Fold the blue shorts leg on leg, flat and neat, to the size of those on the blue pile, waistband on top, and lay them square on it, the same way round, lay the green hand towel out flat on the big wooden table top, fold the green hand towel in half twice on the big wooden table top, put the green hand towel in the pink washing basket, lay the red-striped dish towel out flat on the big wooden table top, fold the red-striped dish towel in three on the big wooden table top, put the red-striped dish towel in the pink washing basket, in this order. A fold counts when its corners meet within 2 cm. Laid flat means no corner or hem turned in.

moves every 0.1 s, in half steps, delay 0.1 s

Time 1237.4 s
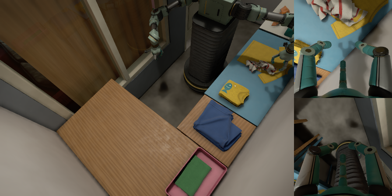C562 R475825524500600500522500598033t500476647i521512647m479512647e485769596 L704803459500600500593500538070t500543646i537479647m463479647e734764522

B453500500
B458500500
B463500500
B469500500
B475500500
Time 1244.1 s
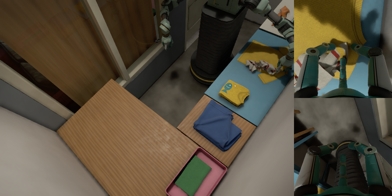C562 R495825545500600500522500598033t500476647i521512647m479512647e503769616 L727850475500600500588500452044t500530647i526485646m474485646e738803543

Lt500495500i496502500m503502500
Lt500495500i496502500m504502500
L497496504t500495500i496502500
Lt500495500i497502500m503502500
L497496504t500495500i497502500m504502500
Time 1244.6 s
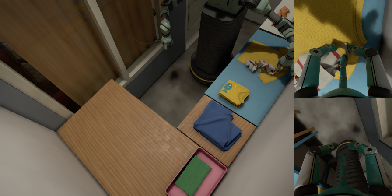C562 R495825546500600500522500598033t500476647i521512647m479512647e503769616 L727850475500600500588500452031t500522647i520488646m479488646e738804544

L499496504t500495500i497502500
L499496504t500495500i496502500m504502500
L497496506t500495500i496502500m504502500
Lt500495500i496502500
Lt500495500i496503500m504502500
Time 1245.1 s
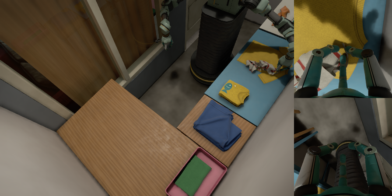C562 R495825545500600500522500598033t500476647i521512647m479512647e503769616 L726850475500600500588500452018t500514647i516491646m484491646e738803544

L499498504t500495500i496503500m504502500
Lt500495500i496503500m504502500
Lt500495500i496502500m504502500
Lt500495500i496502500m504503500
Lt500495500i496502500m504503500
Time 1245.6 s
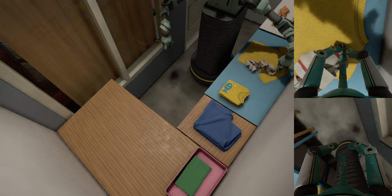C562 R495825545500600500522500598033t500476647i521512647m479512647e503769616 L726850476500600500588500452006t500508647i510494647m489493647e738804544

Lt500494500i496503500m504503500
Lt500493499i495504499m505503500
Lt500498499i494505499
Lt500498498i493506498m506505499
Li497503498m507505498
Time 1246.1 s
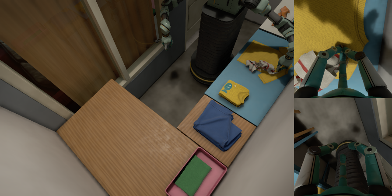C562 R495825545500600500522500598033t500476647i521512647m479512647e503769616 L726850476500600500588500452003t500507649i509494649m492494648e738804544

Lm507505498
Lt500491496i490506495m509506495
Lt500481489i477514484m521513484
Lt500472481i467520472m531519471
Lt500469478i465521467m534521467
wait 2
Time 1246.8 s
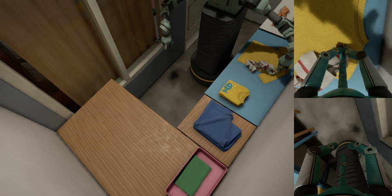C562 R495825545500600500522500598033t500476647i521512647m479512647e503769616 L726850476500600500588500452000t500507648i505496647m494495648e738804544

L499490504
L497484504500500502500
L498476502
L496472501
L496470501502500500500
L495468503e508478489
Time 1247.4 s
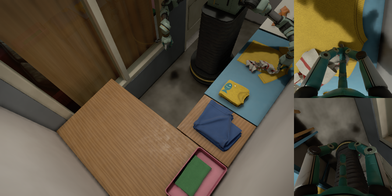C562 R495825546500600500522500598033t500476647i521512647m479512647e503769616 L726846476499600500588500453000t500507648i505496647m494495648e740800543

L493468503
L493468503
L491468503
L489468502
L489468502
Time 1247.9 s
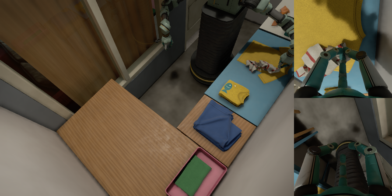C562 R495825545500600500522500598033t500476647i521512647m479512647e503769616 L724840476499600500588501452000t500507648i505496647m494495648e743795542

L489468502
L491474503
L491480503
L494486501
hold
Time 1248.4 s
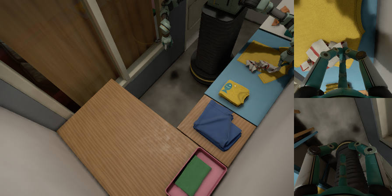C562 R495825546500600500522500598033t500476647i521512647m479512647e503769616 L722835476499600500588501452000t500507648i505496647m494495648e744790541

hold
hold
L501500504e494512499
L501504504498500500500e494514501
L501508504e494514501
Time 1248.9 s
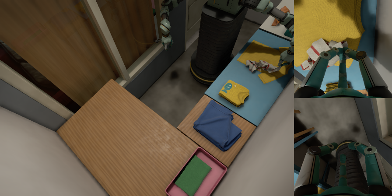C562 R495825545500600500522500598033t500476647i521512647m479512647e503769616 L722835476499600500588501452000t500507648i505496647m494495648e744792541

L502506502498500498500e496508499
hold
L500500502
L499498504
hold
hold
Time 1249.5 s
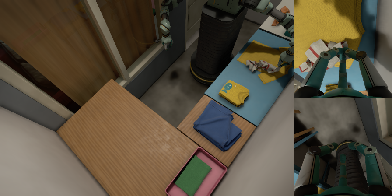C562 R495825546500600500522500598033t500476647i521512647m479512647e503769616 L722836476500600500588500452000t500507648i505496647m494495648e743793541

hold
L498504502i468520469
L498512500500500502500t500478485i475516479m525516478
L498516500t500494494i493506493m508506492
L498516500t500506498i506498499m495498498
L498510502500500500500t500507499i508496500m493497499
L498508502t500507500i509495501m492497500
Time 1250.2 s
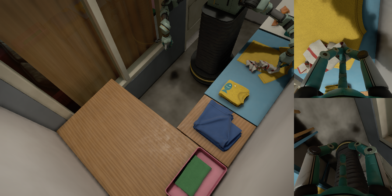C562 R495825545500600500522500598033t500476647i521512647m479512647e503769616 L722840475499600500588500452002t500510646i506496645m493495646e742795541

Lt500504500i505497501m495498501
Lt500501500
Lt500499500m500500501
Lm501500500
hold
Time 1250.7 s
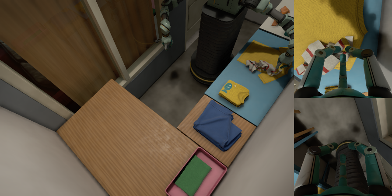C562 R495825545500600500522500598033t500476647i521512647m479512647e503769616 L721841475500600500588500453014t500515646i513492647m487492647e742795541

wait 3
Lt500502500i501499500m498499500
L502496502t500509500i507496500m492496500
L502496502500502500500
L502496500500504500500
L502496498500506500500
L503496496500506500500
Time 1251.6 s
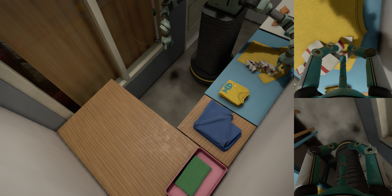C562 R495825546500600500522500598033t500476647i521512647m479512647e503769616 L722841475499600500587501451029t500523646i519489647m480489647e742795541

L505496495500506500500
L505496495500508500500e491506490
L505496495500508500500
L503496496500508500500
L503496496498508498500
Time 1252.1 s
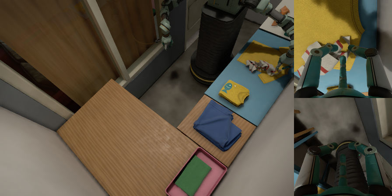C562 R495825545500600500522500598033t500476647i521512647m479512647e503769616 L723841473499600501585501447031t500523646i520488647m480488647e741796540

L503496494498508500500
L503496494498508500500e499494492
L503496496500508500500e503488492
L505496497500508500500e506484491
L505498497500508500500e501490492
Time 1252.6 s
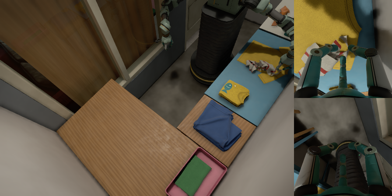C562 R495825545500600500522500598033t500476647i521512647m479512647e503769616 L723840472500600500581500442031t500523646i520488647m480488647e741794539

L505500497500508500500
L503502496500508500500
L503506496500508500500
L503508496500508500500
L502508498498508500500
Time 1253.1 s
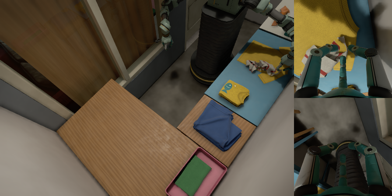C562 R495825546500600500522500598033t500476647i521512647m479512647e503769616 L724842470500600500577500437031t500523646i520488647m480488647e741795538

L502508500498506500500
L502510502
L500510502500502500500
L500510502500502500500
L500510502
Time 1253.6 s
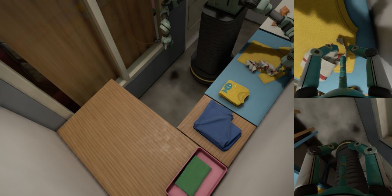C562 R495825546500600500522500598033t500476647i521512647m479512647e503769616 L724844470500600500575500434031t500523646i520488647m480488647e740797538

L499510504
L499512504
L499512504
L502510502e490514498
L502510502
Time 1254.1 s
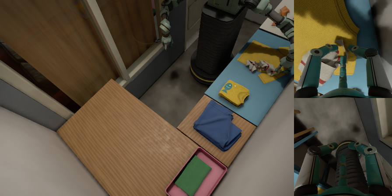C562 R495825546500600500522500598033t500476647i521512647m479512647e503769616 L724848470500600500575500434031t500523646i520488647m480488647e739799538

L500508502
L499508504
L499504504
hold
L500498502
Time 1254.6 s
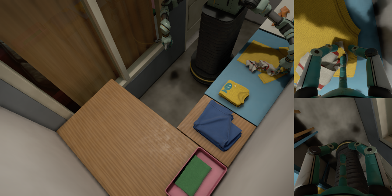C562 R495825545500600500522500598033t500476647i521512647m479512647e503769616 L725850470500600500575500434031t500523646i520488647m480488647e738801539

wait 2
Lt500495500i496503500m504502500
hold
L498498502t500495500i496503500m504503500
L497498504t500495500i495502500m505503500
Lt500495500i495502500m505503500
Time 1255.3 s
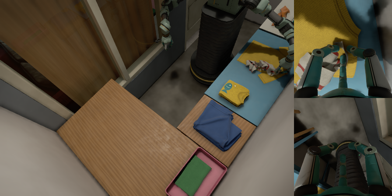C562 R495825545500600500522500598033t500476647i521512647m479512647e503769616 L724850470500600500575500434022t500519646i516491647m483490647e738801539

Lt500495500i495502500m505502500
L499496504t500495500i495503500m505503500
L497496504t500495500i495503500m505503500
L497496506t500495500i495503500m505503500
Lt500495500i495503500m505503500
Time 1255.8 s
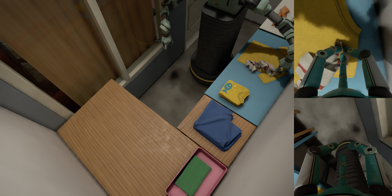C562 R495825545500600500522500598033t500476647i521512647m479512647e503769616 L724850470500600500575500434005t500510647i509494647m490495647e738801539

Lt500495500i495503500m505503500
Lt500494500i494504499m506503499
Lt500495499i493505498m507504498
Lt500492496i490507494m509506494
Lt500481489i477514483m523514484
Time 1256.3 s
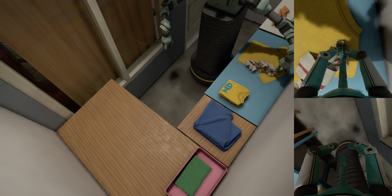C562 R495825546500600500522500598033t500476647i521512647m479512647e503769616 L724850470500600500575500434000t500508648i507495649m493495648e738801539

Lt500472481i466520470m533520471
Lt500469478i463522465m536521466
hold
Li467522468
hold
hold
Lm535521467
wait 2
L500486502
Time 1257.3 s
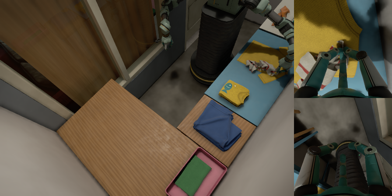C562 R495825545500600500522500598033t500476647i521512647m479512647e503769616 L724850470500600500575500434000t500508649i504496647m494496648e738801539

L497474504
L495454503e512474492
L491440505498502500500e516466490
L487426506496504499500e520458491
L482418509496506499500e522450491
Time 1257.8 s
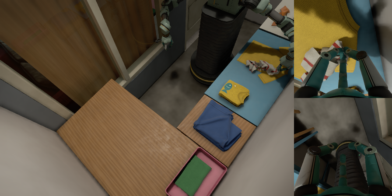C562 R495825545500600500522500598033t500476647i521512647m479512647e502769616 L723841470500600499574499433000t500509649i504496647m494497648e741795538

L476412512496508499500e522446491
L473410514496508499500e520444489
L471412513494508499500e518444489
L471414515494508499500e516448490
L471412515492510499500e512450490
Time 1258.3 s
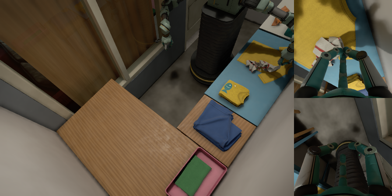C562 R495825546500600500522500598033t500476647i521512647m479512647e502769616 L717822473501600494570495429000t500509649i504496647m494497648e745784537

L471414515490512498500e510454489
L469414515489512496500
L469416517489512496500
L466414519489512496500e510436489
L468414519488512498500e508434491
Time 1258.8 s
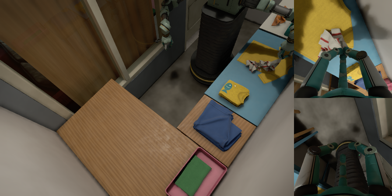C562 R495825545500600500522500598033t500476647i521512647m479512647e502769616 L711804475502599486563488424000t500509649i504496647m494497648e748773536

L466414519489512496500e508432491
L464416518488512498500e502434488
L462418520489514496500e502436488
L462418520489514496500e498438486
Re503502496 L464418520489514496500e494440485
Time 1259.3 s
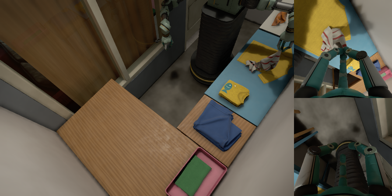C562 R495825546500600500522500598033t500476647i521512647m479512647e503769616 L703786479503597476555479420000t500509649i504496647m494497648e749759535

Re503504496 L464416520486514498500e492442485
L462418520486514498500e490444486
L462418520485516495500e490446486
L460420520485516495500e487446484
L460418520483518495500e486446486
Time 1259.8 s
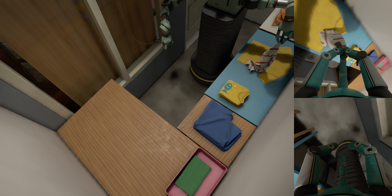C562 R495825546500600500522500598033t500476647i521512647m479512647e503769616 L695769482503594466545468417000t500509649i503496647m494497648e747746532

L460418520482518497500e482442487
L460420522482518497500e483438493
L458420521482516497500e484432499
L458422523484516497500e483424507
L460426520484516497500e482424513
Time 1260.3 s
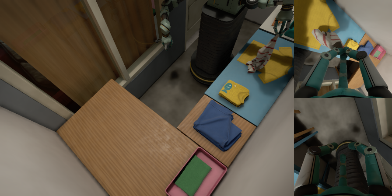C562 R495825546500600500522500598033t500476647i521512647m479512647e503769616 L687753485501589455535457416000t500509649i503497647m493497648e745735532

L464434518486514498500
L471448515488512498500
L480462513492508499500
L488478508494506499500
hold
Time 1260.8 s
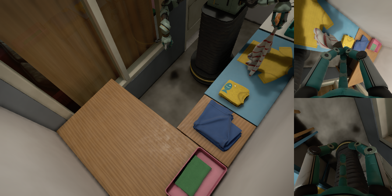C562 R495825546500600500522500598033t500476647i521512647m479512647e503769616 L679741488499585447526449418000t500509649i503497647m493497648e742721535

hold
hold
hold
hold
hold
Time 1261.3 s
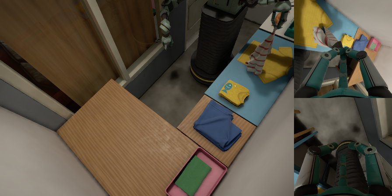C562 R495825545500600500522500598033t500476647i521512647m479512647e503769616 L679741488499585447525449418000t500509649i503497647m493497648e742721535

L503498505
hold
hold
hold
L499496504
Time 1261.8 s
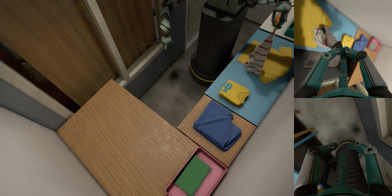C562 R495825545500600500522500598033t500476647i521512647m479512647e503769616 L680741488499585447525449418000t500509649i503497647m493497648e742722535

hold
hold
hold
hold
hold
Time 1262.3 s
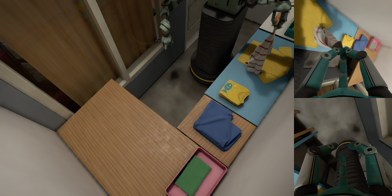C562 R495825546500600500522500598033t500476647i521512647m479512647e503769616 L680741488499585447525449418000t500509649i503497647m493497648e742721535

hold
hold
hold
hold
hold
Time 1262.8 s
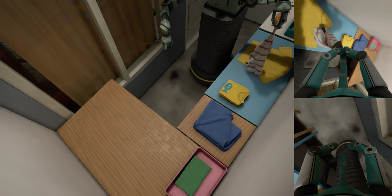C562 R495825545500600500522500598033t500476647i521512647m479512647e503769616 L680741488499585447525449418000t500509649i503497647m493497648e742721535

hold
hold
hold
hold
hold
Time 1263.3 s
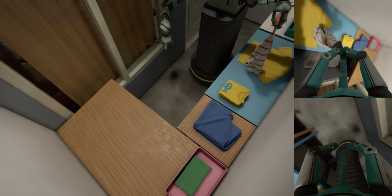C562 R495825545500600500522500598033t500476647i521512647m479512647e503769616 L680741488499585447525449418000t500509649i503497647m493497648e742721535

hold
hold
hold
hold
hold
